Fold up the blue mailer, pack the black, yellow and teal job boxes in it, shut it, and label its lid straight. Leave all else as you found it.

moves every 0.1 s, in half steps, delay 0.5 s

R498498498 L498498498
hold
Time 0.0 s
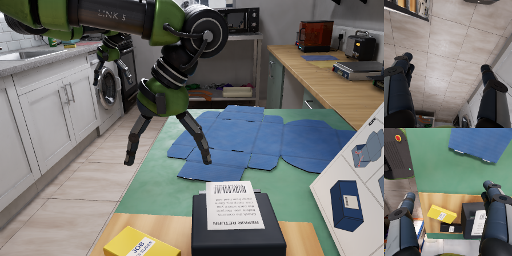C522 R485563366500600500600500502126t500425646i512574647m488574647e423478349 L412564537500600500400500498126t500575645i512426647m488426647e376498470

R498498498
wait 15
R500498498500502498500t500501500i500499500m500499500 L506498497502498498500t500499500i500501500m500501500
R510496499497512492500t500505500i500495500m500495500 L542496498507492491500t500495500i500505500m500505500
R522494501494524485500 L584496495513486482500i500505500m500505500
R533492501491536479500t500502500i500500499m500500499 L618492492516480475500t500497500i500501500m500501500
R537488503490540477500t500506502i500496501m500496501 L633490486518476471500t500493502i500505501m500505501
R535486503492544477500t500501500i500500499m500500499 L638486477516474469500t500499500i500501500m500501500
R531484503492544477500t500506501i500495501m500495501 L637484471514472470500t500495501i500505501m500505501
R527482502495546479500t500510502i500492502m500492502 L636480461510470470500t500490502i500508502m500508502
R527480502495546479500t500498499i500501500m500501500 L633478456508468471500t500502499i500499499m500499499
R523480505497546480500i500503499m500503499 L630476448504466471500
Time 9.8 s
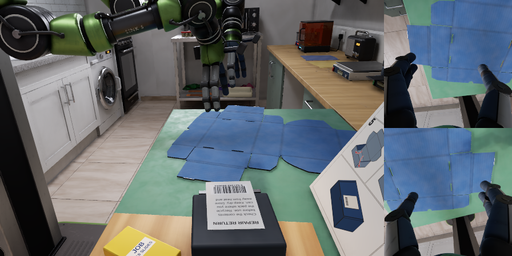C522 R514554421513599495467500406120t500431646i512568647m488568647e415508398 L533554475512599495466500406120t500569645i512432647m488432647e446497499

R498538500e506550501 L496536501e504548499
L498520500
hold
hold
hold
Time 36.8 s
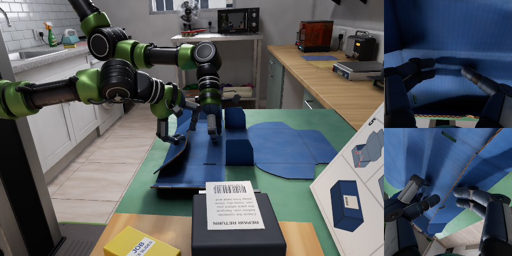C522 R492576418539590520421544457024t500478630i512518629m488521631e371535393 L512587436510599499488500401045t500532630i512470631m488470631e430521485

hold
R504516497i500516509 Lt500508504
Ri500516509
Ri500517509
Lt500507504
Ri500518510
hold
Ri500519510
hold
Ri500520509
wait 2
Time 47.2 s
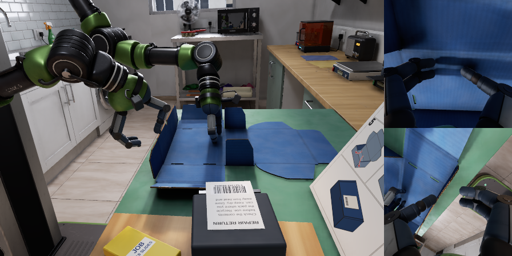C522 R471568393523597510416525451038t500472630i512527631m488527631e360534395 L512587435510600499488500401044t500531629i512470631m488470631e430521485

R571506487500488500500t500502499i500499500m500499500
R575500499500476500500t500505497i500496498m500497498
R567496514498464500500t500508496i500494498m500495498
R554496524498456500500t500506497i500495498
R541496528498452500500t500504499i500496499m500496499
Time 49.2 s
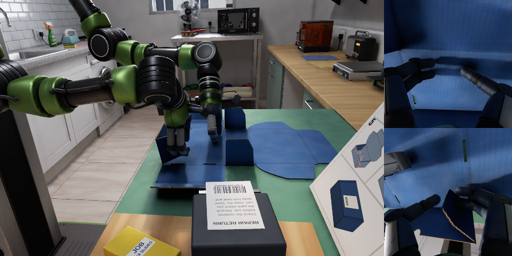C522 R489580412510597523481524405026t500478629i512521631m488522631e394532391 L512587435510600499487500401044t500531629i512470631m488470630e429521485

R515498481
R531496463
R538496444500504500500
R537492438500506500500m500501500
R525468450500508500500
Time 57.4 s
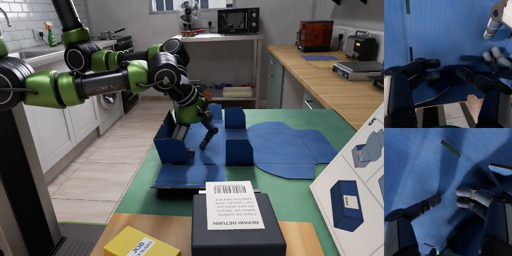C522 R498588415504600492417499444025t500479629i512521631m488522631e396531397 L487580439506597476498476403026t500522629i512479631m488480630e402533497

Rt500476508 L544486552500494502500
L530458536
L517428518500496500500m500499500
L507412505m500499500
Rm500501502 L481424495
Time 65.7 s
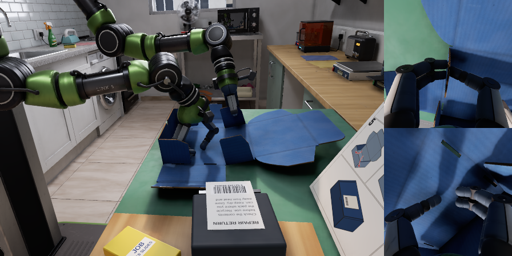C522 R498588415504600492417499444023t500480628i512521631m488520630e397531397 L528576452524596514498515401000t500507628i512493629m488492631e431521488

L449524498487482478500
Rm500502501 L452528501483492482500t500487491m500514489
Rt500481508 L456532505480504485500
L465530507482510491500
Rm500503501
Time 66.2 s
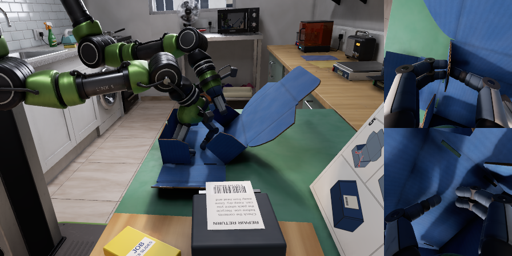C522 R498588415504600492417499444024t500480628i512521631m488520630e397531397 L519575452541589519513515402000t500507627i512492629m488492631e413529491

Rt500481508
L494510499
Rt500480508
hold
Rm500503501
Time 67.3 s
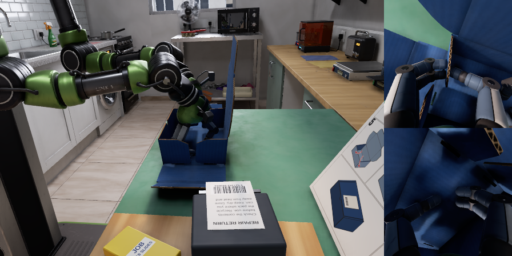C522 R498588415504600492417499444025t500479628i512521631m488521630e397531397 L511578453552585509515501401000t500507627i512492629m488492631e400533497

R487388494t500480499m500505499
R481372483498498500500t500509496m500500499
R477392471502490498500t500515495m500498499
R480428465505476491500t500514496
R484460462506464489500t500509498
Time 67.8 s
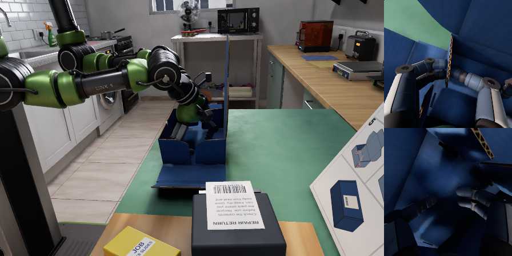C522 R497586415503600491417498444042t500465634i512523631m488526632e396531397 L511579453556582509516500401000t500507627i512492629m488492631e397534498

R486482458508458485500t500504499
R487490453510456484500 Lt500488493i500511495m500515487
R488496447509454482500
R488496445509454482500
R487496443509454482500
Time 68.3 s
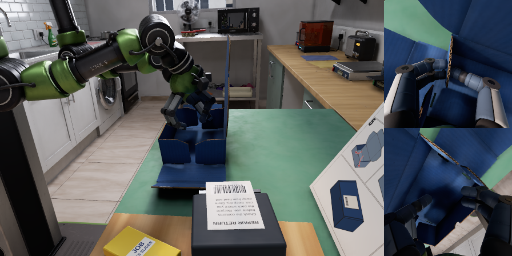C522 R495566411504600491420498440048t500465631i512530631m488531631e395532396 L511579453556582509516500401000t500507627i512492629m488492631e396534498

R485496442509456482500
R485498442510456484500
R487498443509456482500
R490498445509454482500
R490498449509454482500
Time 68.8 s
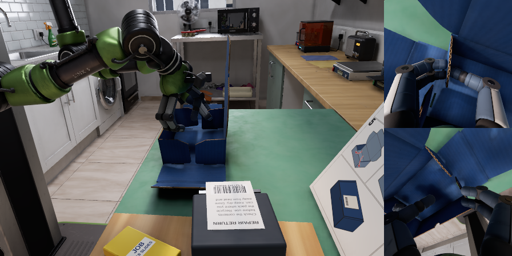C522 R492563401517598501444511418044t500469630i512530631m488530631e390533392 L511579453556582509516500401000t500507627i512492629m488492631e396534498

R491500453509454482500
R495508440510460488500 Lm500516486
R499522415510470497500
R506538392507482507500
R512552377506488513500
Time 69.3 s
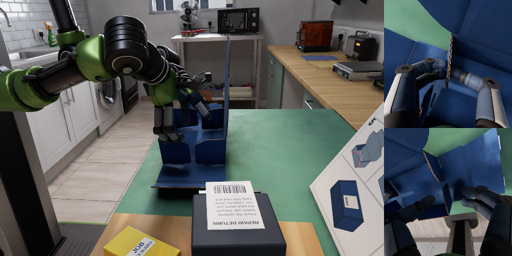C522 R490563390527595514473522406044t500469630i512530631m488530631e390533388 L511579453556582509516500401000t500507627i512492629m488492631e396534498

R512548391504492514500
R507532428
hold
hold
L496508501498502502500
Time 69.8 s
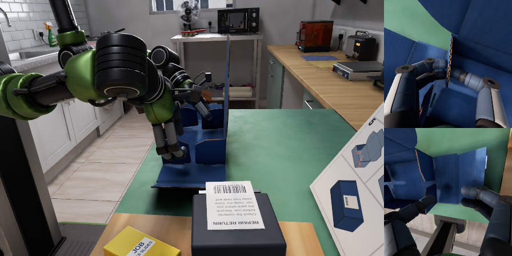C522 R490566376526593527496529404044t500469630i512530631m488530631e399530380 L511579453557582509516500401000t500507627i512492629m488492631e396534498

R498500502500500500500 L496508501
Lt500489494i500511496m500516485
hold
R500512502500500502500
R501536504499500506500
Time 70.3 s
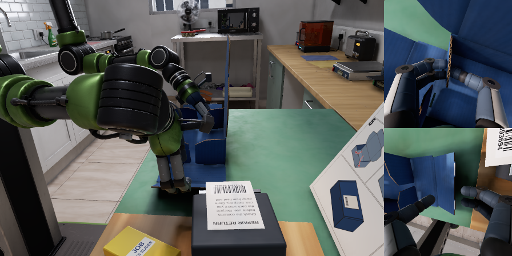C522 R491572364521593529497530405044t500469630i512530631m488530631e404527374 L511579453557582509516500401000t500507627i512492629m488492631e396534498

R501560508498500512500
R501574510498502514500
R501566522498502514500
R502546542
R502518552
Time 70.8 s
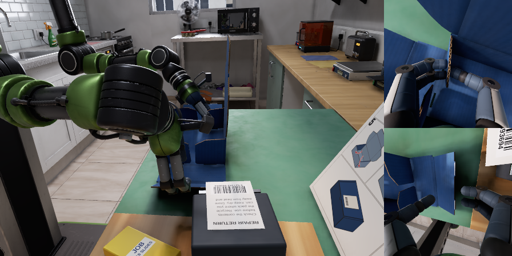C522 R491572364521593529497530405044t500469630i512530631m488530631e404527374 L511579453557582509515500401000t500507628i512492629m488493630e396534498

R503488544502500500500
R501458532504500499500
R502436526506500499500
R501426532506498499500
R502422540508498499500
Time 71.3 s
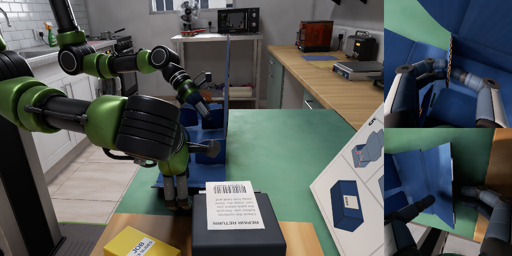C522 R492585368513595528494529405044t500469630i512530631m488530631e407526375 L511579453557582509515500401000t500507628i512492630m488493630e396534498

R504424550508498499500t500502499i500499499m500499499
R504428556510498499500t500504498i500497499m500497499
R505436562512498496500t500507498i500495499m500495499
R504444568512498496500t500507497i500494498m500494498
R505452572514498496500t500506498i500494499
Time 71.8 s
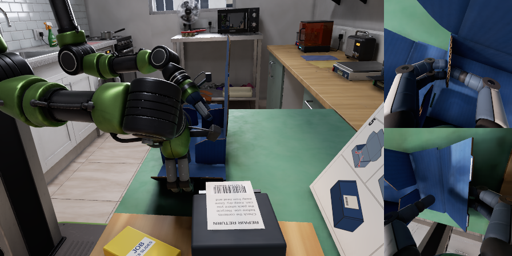C522 R492576375513594531494532405044t500469630i512531631m488530631e406527378 L511579453557582509515500401000t500507628i512492630m488493630e396534498

R505462574514498496500t500497502i500499501m500500501
R505472576514500496500t500498502i500501501
R505482576514498496500t500497503i500500501m500500502 Lt500489495i500511495m500517485
R505490574514498496500t500501500i500499500m500499500
R505498570516498496500t500503499i500497499m500497499
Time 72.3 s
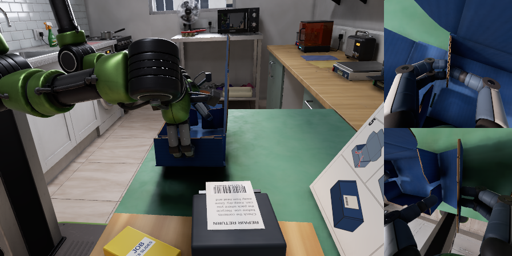C522 R493564385514592536496537407035t500475627i512528630m488527630e405528380 L511579453557582508515500401000t500507628i512492630m488493630e396534498

R503506562516498496500
R503512558516498496500t500503499i500497499m500497499
R503516544511498494500t500503499i500497500m500497500
R500516526t500504499m500497500
R499514506499500496500t500504499i500497499m500497500
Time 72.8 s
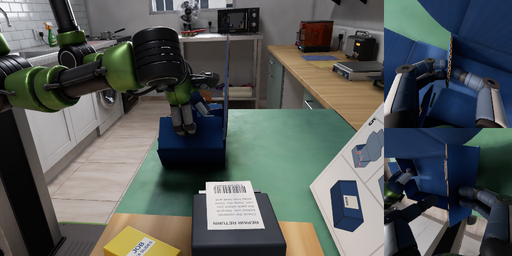C522 R495558401516588545498546411035t500474629i512526630m488527630e403529384 L511579453557582508515500401000t500507628i512493630m488493630e396534498

R497514494497502496500t500504499i500496499m500497500
R499512490491502497500t500504499i500496499m500498501
R499512490488504498500t500505499i500496499m500498501
R501512492482504501500i500497500
R501512492480504501500t500504500i500496500m500498501
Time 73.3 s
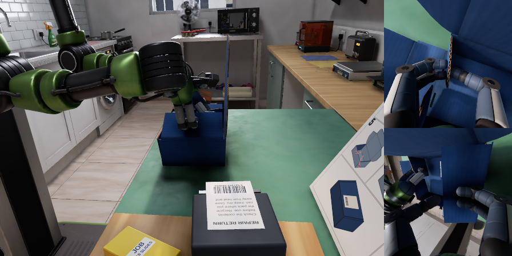C522 R496560410518584552501553415025t500480627i512522630m488521628e402529386 L511579453557582508515500401000t500507628i512493630m488493630e396534498

R501512492480504501500t500504500i500496500m500498501
R499512492480504501500t500504499i500495499m500497500
R499510494482502503500t500504499i500495499m500496500
R497508496488502502500t500505499i500495499m500496500
Rt500505499i500496499m500496500
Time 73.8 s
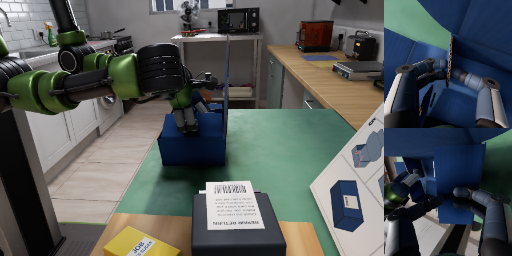C522 R496563408520587545499546411013t500486626i512517629m488516628e401530387 L511579453557582508515500401000t500507628i512493630m488493630e396534498

Rt500505499i500496499m500496500
Rt500504499i500495499m500496500
Rt500504499i500495499
Rt500492506i500504504m500505505
R502502502492502499500t500489506i500508504m500509506
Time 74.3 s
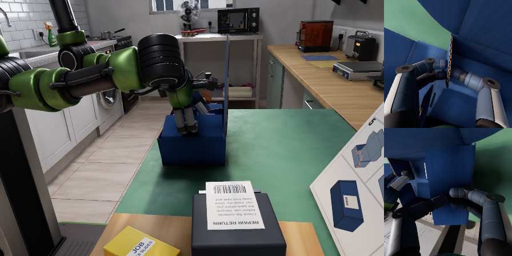C522 R496565407519592535497536407001t500492625i512510628m488510627e400530388 L511579453556582508515500401000t500507628i512493630m488493630e396534498

R504508499476504502500m500510506
R504512497464506503500t500489502i500508501m500512504
R503510495456508503500t500491501i500505500m500512503
R501506494456508501500t500489501i500506500m500515503
R499502492456510501500t500491500m500513502
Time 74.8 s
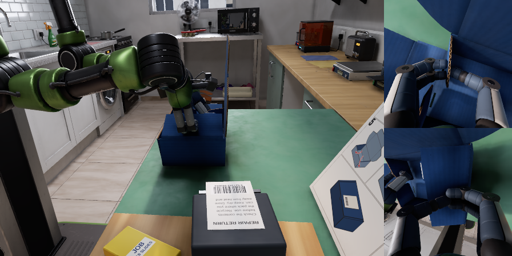C522 R496565406519592534497535407000t500495625i512506628m488507627e400530388 L511579453556582508515500401000t500507628i512493630m488493630e396534498

R497502492459508498500t500490500i500506500m500513501
R497502492465508495500
R497502492472506492500t500491500i500506500m500502499
R497500494476506489500m500497499
R497502492480504489500t500492501i500506500m500498499
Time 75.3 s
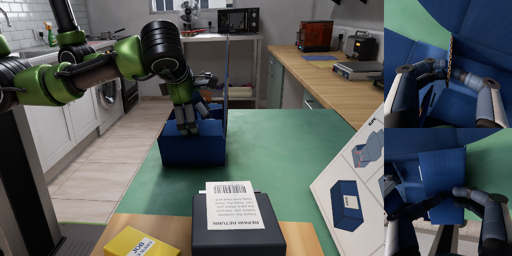C522 R496566405519598511493512401024t500479629i512518631m488521631e400530391 L511579453556582508515500401000t500507628i512493630m488493630e396534498

R497502494480504489500
R497502492482504489500t500493501i500505500m500503499
R497502492488504486500
R497502492492502485500t500494503i500505502m500505502
R497502492496500484500
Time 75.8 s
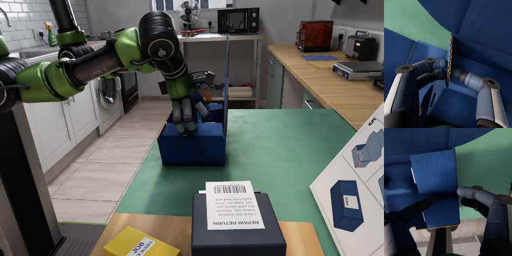C522 R496566403522597489488491401041t500468628i512525631m488529631e397531393 L511579453556582508515500401000t500507628i512493630m488493630e396534498

R495500493498500484500t500494506i500505505m500505505
R495500493498500486500t500496506
R495500495500500484500t500498505
R495506497503498481500t500500503
R497510496507496479500t500502501
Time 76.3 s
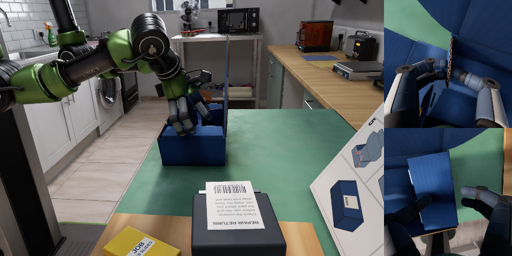C522 R496567401530593480485484403053t500461630i512532632m488532632e392532394 L511579453556582508515500401000t500507628i512493630m488493630e396534498

R497514496509494476500t500503500
R504520497513492476500t500508495i500496495m500496495
R510528500518488473500t500508494
R514534502524484474500t500506494i500496496m500495496
R512534502526482474500t500503498i500501500m500499500
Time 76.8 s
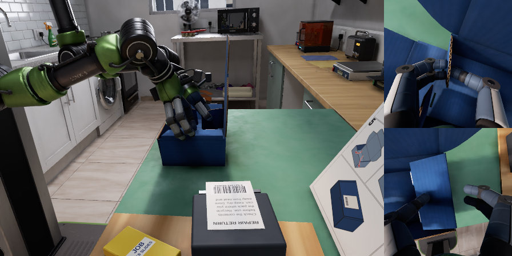C522 R495567400539590479483485403062t500457637i512536636m488536636e386533393 L511579453556582508515500401000t500507628i512493630m488493630e396534498

R508530499521484479500t500505499i500497499m500496499 Lt500489495m500517484
R504526499t500511497i500492497m500492497
R502522502t500513495i500490496m500490496
R500520502
R500520502t500507497i500494499m500494500
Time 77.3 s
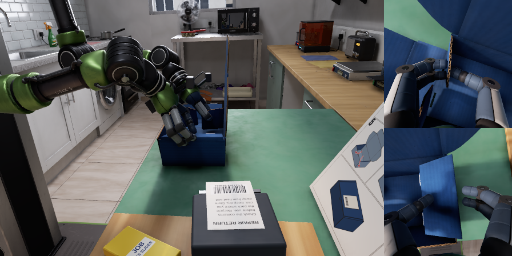C522 R497571401556583493489499401048t500467631i512531631m488532631e378534393 L510579453556582508515500401000t500507628i512493630m488493630e396534498

R498520502498500500500t500503500
R499518504i500496501m500496501
R499518504
R498518502498502500500t500501500i500497500m500497499
R498520500t500500501
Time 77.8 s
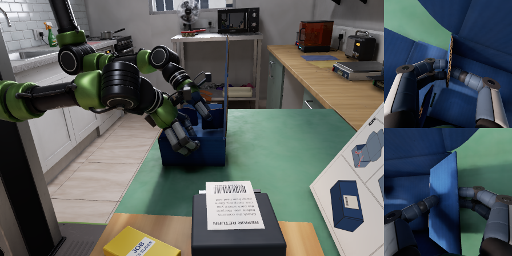C522 R498575401562578503495507400030t500477627i512524628m488523628e377534393 L510579453556582508515500401000t500507628i512493630m488493630e396534498

R498520500498502500500t500504499i500495499m500495498
R498518498t500506498i500494498m500493498
R497518496496502501500t500507497i500494498m500493498
R497520494492506501500t500508497i500492498m500491498
R497520494490508501500t500508497i500492498m500491498
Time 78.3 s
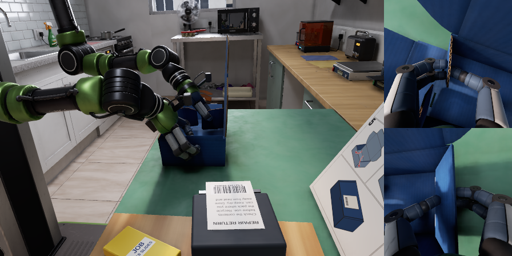C522 R498579401562578501495506400023t500480627i512520629m488520629e377534393 L510579453556582508515500401000t500507628i512493630m488493630e396534498

R495518495t500508497i500492498
R495518495494504503500t500508498i500492498m500491498
R495516495t500508498i500492498m500491498
R495516495498502502500t500509497i500492498m500491497
hold
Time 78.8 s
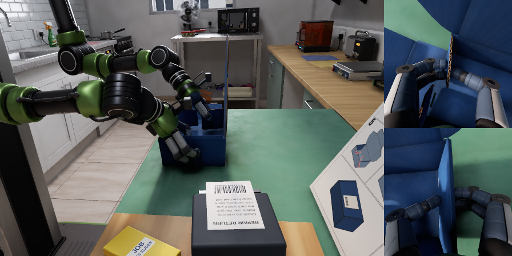C522 R498581400562578499493504400017t500482626i512517628m488517627e377534393 L510579453556582508515500401000t500507628i512493630m488493630e396534498

R495512497t500510496i500492497m500491496
hold
Rt500510496i500491497m500490496
hold
hold
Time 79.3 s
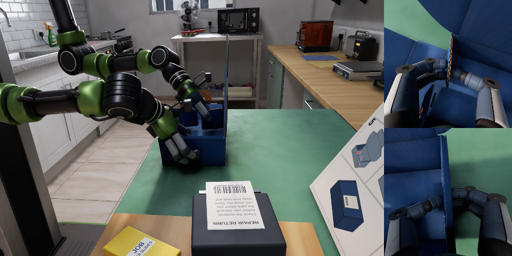C522 R498582399561579494490500400008t500487625i512512627m488512627e376535393 L510579453556582508515500401000t500507628i512493630m488493630e396534498

Rt500511495i500491497m500490496
R496514501
R496520501
R496526501
R496532501
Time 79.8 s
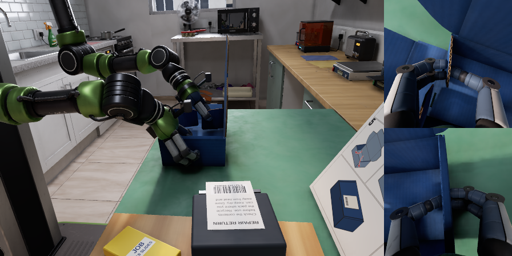C522 R498582399561579493490500401006t500487626i512510627m488511627e376535393 L510579453556582508515500401000t500507628i512493630m488493630e396534498

R496536501t500510494i500492497m500492497
R496542501
R496546501
R496544501
R496546501
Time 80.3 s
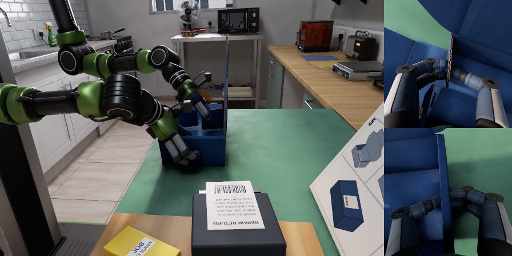C522 R498583398562578493490500401004t500489626i512510627m488510627e376534393 L510579453557582508515500401000t500507628i512493630m488493630e397534498

hold
hold
hold
R496532499
R496524499 Lt500491496i500508496m500512491
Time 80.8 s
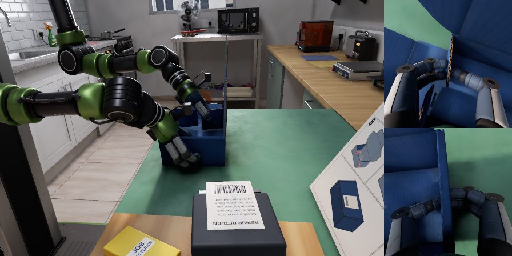C522 R498584399561579493490500401004t500490624i512511628m488511628e377534393 L510579453557582508515500401000t500508629i512493630m488493630e397534498

R496516499 Lt500497499i500503499m500505497
R496508501 L498502498t500501500i500499500m500499500
R496508501 L477474495t500502500i500498500m500498500
L455442495t500503500i500497500m500497500
R496508501 L428416495t500504500i500496500m500496500
